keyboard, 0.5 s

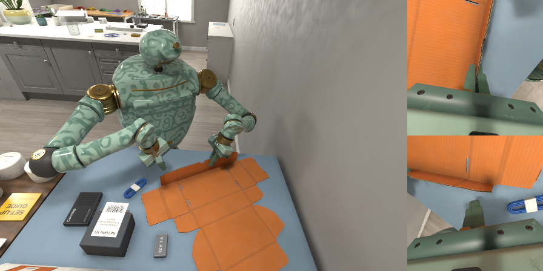R -136 608 538, 25 96 12, -66 26 -70, 0. L 67 642 603, -38 90 -20, -44 2 90, 2. Base. Camera 690, 3 63 78, 100 -5 0

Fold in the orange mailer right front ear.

R> d17 f29 s31 k1 q6 l2 L> x2
